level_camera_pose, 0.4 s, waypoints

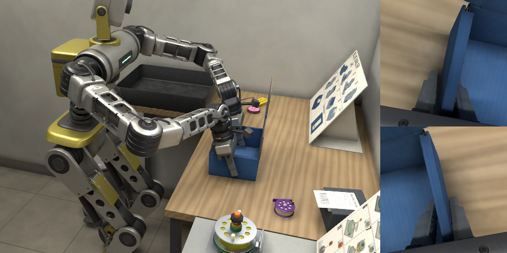R 166 746 1092, 33 94 -11, -23 -3 -97, 19. L 213 753 1293, 33 94 -7, -23 1 -97, 18. Base. Camera 775, 1 47 88, 100 -3 0
R541687523533594489477497403019 L553688573533594493477501403018 B500500500

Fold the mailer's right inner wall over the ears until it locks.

R541690522533594492477500403006 L553690574534594493477501403018
